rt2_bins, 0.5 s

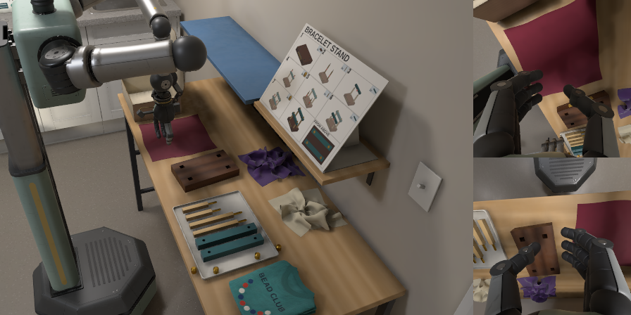R 370 -121 167, 1 -2 -100, -2 100 -2, 33, tips 0 -28 144, 23 23 146, 0 23 146, -23 23 146. L 437 98 185, 0 0 -100, 91 -42 0, 33, tips 0 28 144, 23 -23 146, 0 -23 146, -23 -23 146. Base. Camera 67 -1433 1113, 32 72 -61, 92 -39 3

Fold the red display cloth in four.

0 126 140 124 128 128 128 177 128 125 130 128 133 129 128 133 129 128 133 129 117 142 127 128 128 196 179 128 130 129 128 124 129 128 124 129 128 124 129 128 128 128
